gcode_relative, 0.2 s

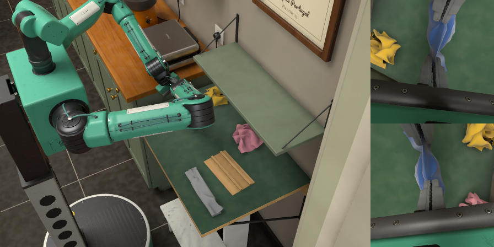R 592 -6 165, 29 29 -91, 93 15 34, 2. L 579 75 166, 38 -22 -90, -92 -16 -35, 4. Base. Camera 25 -1251 1504, 28 63 -72, 89 -45 -5

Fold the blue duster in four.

T1 G91 G1 X11.2 Y5.1 Z-0.8 A0.8 B-2.4 C-5.1 S1.3
T2 G91 G1 X18.6 Y5.7 Z-1.6 A0.6 B-2.4 C-5.2 S0.0
